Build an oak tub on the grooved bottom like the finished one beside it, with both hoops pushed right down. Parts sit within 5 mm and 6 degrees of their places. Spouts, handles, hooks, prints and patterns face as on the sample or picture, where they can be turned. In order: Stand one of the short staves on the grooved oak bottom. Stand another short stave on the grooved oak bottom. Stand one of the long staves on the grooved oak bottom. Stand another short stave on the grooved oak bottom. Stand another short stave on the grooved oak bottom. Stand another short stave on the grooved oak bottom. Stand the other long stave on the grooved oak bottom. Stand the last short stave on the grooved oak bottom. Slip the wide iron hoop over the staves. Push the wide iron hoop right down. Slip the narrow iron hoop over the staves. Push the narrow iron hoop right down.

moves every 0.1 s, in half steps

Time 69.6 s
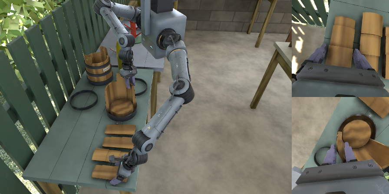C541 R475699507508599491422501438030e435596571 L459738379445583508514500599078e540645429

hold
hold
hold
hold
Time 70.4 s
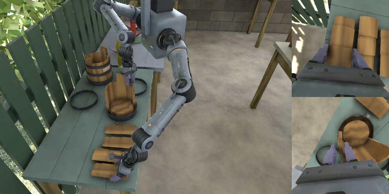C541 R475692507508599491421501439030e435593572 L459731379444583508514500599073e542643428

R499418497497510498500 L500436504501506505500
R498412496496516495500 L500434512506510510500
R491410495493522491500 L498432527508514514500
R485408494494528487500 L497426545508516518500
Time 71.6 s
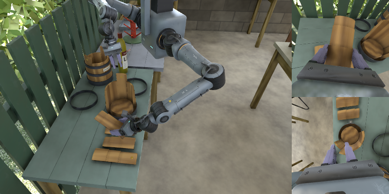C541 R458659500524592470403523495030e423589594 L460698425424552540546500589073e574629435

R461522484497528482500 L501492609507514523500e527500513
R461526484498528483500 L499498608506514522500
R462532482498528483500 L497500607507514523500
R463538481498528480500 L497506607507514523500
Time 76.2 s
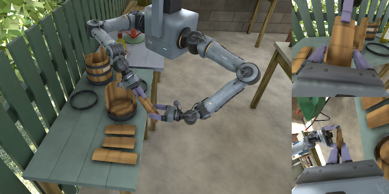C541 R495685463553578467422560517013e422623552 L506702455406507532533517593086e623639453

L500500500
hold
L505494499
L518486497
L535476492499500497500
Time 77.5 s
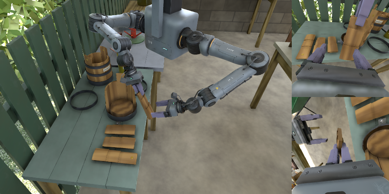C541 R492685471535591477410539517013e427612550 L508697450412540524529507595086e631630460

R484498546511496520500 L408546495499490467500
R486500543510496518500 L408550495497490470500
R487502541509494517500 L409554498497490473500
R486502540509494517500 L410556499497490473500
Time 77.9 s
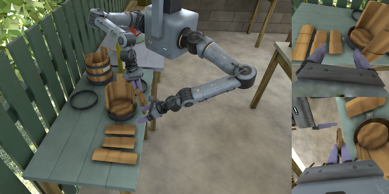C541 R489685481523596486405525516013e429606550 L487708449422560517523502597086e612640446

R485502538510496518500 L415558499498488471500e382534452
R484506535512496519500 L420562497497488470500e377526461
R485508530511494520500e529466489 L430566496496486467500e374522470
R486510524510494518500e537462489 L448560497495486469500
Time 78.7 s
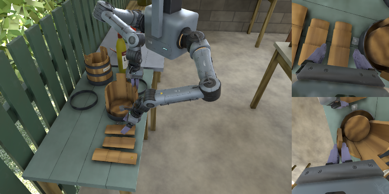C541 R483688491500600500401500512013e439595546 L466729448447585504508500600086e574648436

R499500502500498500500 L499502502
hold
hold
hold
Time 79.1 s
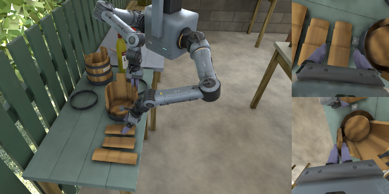C541 R483689491500600500401500512013e439595546 L465729449447585504508500600086e574649436

R496502500 L499502502501500498500
R490504501 L499508502
R483506502 L497516501
R480508502 L498524499
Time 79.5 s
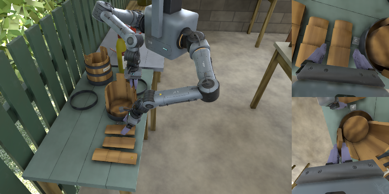C541 R480690491500600500401500511013e438596547 L465732449447585504508500600086e573649436

R486512504500502500500 L500528500
R495516501 L500530500
R500522500 L500524500
R500530500 L500516500
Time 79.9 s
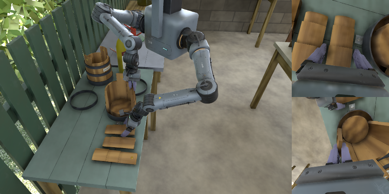C541 R479694492500600500401500512013e436598547 L465737449447585504508500600086e572652437

R500532500
R500528500
R500518500
R500508500
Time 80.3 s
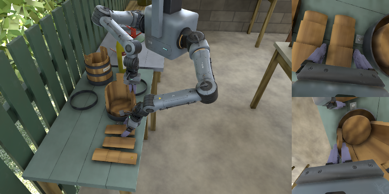C541 R479699492500600500401500512013e436601545 L465738449447585504508500600086e572653437

hold
hold
R500502500500500500517 L500500500500500500479
hold
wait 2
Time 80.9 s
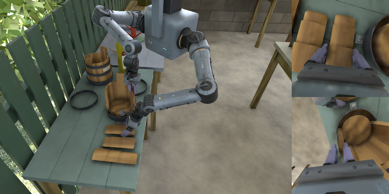C541 R479699492500600500401500512029e436601545 L465738449447585504508500600074e572653437

hold
hold
R500492500 L500492500
R500476500 L500480500500500500490
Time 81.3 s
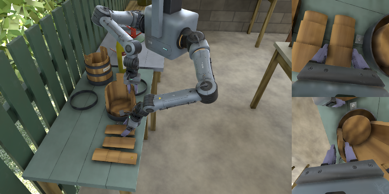C541 R479699492500600500401500512030e436601545 L465737449447585504508500600073e572652437

R501460498498500499500 L500460500
R501446498498504496500 L500442500502504504500
R496448495494508490500 L499432502504510509500
R488462488488512484500 L498430503507516516500
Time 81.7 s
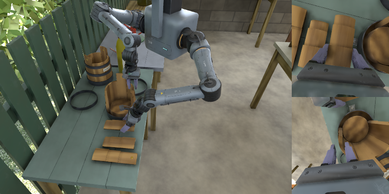C541 R479689491504600497401504515030e434597550 L465726449445583507511499599073e575648436

R475476483485516478500 L498434508510520522500
R461484475485518475500 L498442508511522525500
R446488469484518472500 L497452510512524528500
R436490463484518472500e444534556 L497462510512522528500
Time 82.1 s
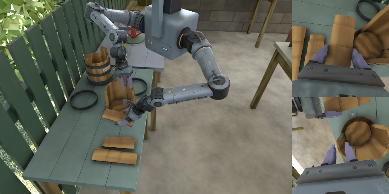C541 R471684486521596484407525526030e421602561 L465713451433571524528495596073e584646437

R431496460485518470500e453536549 L498474508511522529500
R429500459488518470500 L499482509511522529500
R431502460488518470500 L500490507511520529500
R437504461488518470500 L499494509510518531500
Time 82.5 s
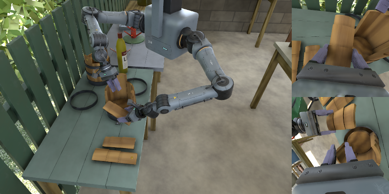C541 R455684477539587470419548535030e412611571 L464708453425553540545495589073e589648438

R448506463488516470500 L499496509510518531500
R462506466489514468500 L499498506508518530500
R476506474491514472500 L500500504507514527500
R488506484494510478500 L500500504506510522500
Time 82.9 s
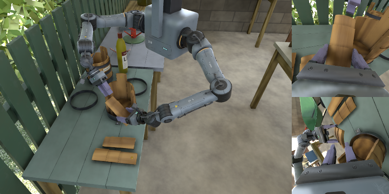C541 R446685470554574459437567538030e407622575 L464708454421532553556501583073e588653439

R500502493495506485500 L500500504505508515500
R502502497497504494500
R501500498 L500498500501500503500
hold
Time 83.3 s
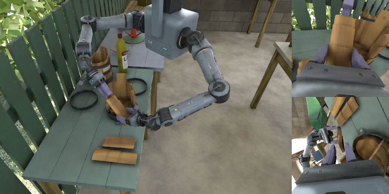C541 R446686469557569455443572539030e407626576 L464707455421525556559503581073e588655440

L500500500
hold
hold
hold
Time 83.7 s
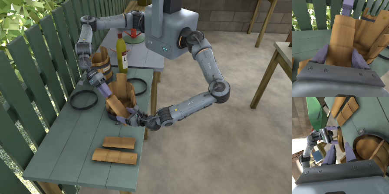C541 R446686469557569455443572539030e407626576 L464708455421525556559503581073e588655440

R506508497
R512516491
R521524484
R526530480498500499470
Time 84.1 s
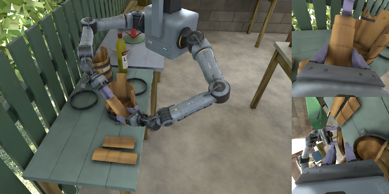C541 R450690466557569455443572539030e408628574 L464708455421525556559503581073e588655440

R521524484
R511514493
R504504498
R501502498
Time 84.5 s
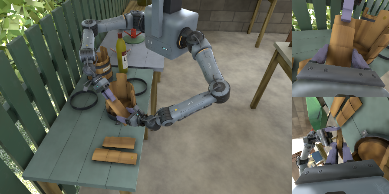C541 R452692465557568455443573538015e409630572 L464707455421525556559503581073e588655440

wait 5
L500500500500500500513
hold
hold
hold
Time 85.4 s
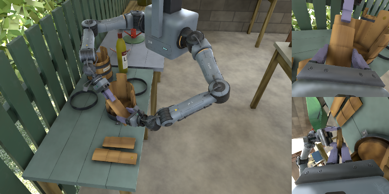C541 R452692464558568455443573538014e409630572 L464708455421525557559503581073e587655440

hold
R500498500
L505494496
L512482491
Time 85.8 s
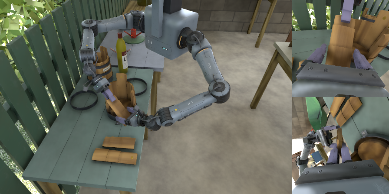C541 R452693465557569455443573538014e409630572 L465707455421525556559503581086e588655440

R500494500502500501500 L523470484498500499500
R500486500503500502500 L532462477498498496500
R503468499508502507500 L527464470497494489500
R508446502515506514500 L512476463495490481500
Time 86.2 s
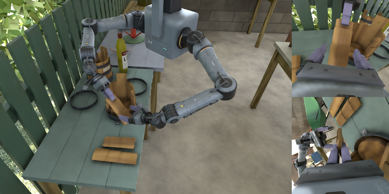C541 R452689465555572457441570541014e409627570 L470700450421529554557502582086e594649440

R514434504522508518500 L490490450493486477500
R526438503527510521500 L469502433491484472500
R536450505526510522500 L453516422492482470500e437480482
R543466506524510523500 L442526417491480472500
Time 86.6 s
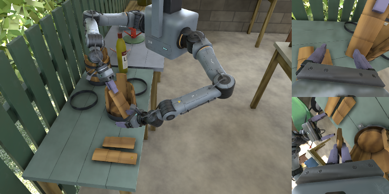C541 R458676465540586468435551557014e417611562 L465700436423548543547496588086e587645437

R542484511523510520500e552448454 L438534420490480473500
R540496512523510520500e554456455 L436542423491482476500
R540508512520510521500e557468454 L435550425491482476500
R540522514520510521500 L437558429489480475500
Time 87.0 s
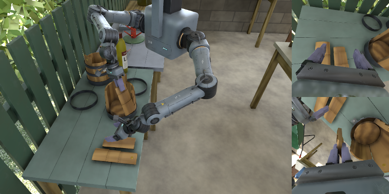C541 R467675468523596481434529569014e428602552 L451709418429564529533495594086e565643435

R537536519522510522500e561482455 L445566435488478477500
R531546523521510524500e565480457 L453572445488478477500
R521550524519510523500e557492462 L466570459490480478500
R511544520513508517500e542500471 L481558477491484483500
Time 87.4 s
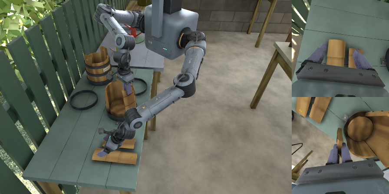C541 R473684472505600496437506577014e442599542 L440723406438577513517498598086e542645440

R504530514508504510500e528496484 L494540490493488489500
R500514507504502505500e517490494 L501520498
Re510490499 L500506500
R500500500
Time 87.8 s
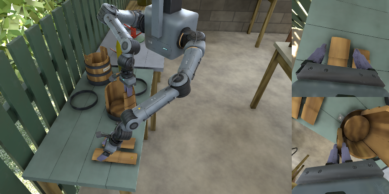C541 R474689474500600500438500579014e446597541 L440729405442581507512500599086e539647442

hold
hold
hold
R496502502 L498504499
R493504508 L498510499
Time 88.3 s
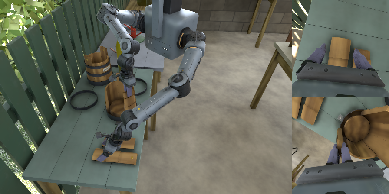C541 R473689475500600500438500579014e446597541 L439729405441581507512500599086e539647442

R489506515499498497500 L499518502
R488508516 L499524502
R491512511 L499530502
R497516505 L498532499
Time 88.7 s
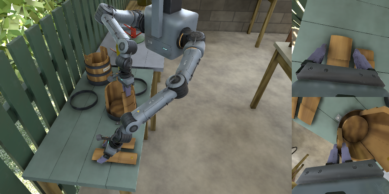C541 R471691478501600499438501578014e442598543 L439735405442581507512500599086e537650444

R497522501 L501524498
R498528499 L500514500
R501532498 L500506500
R500530500 L500502500
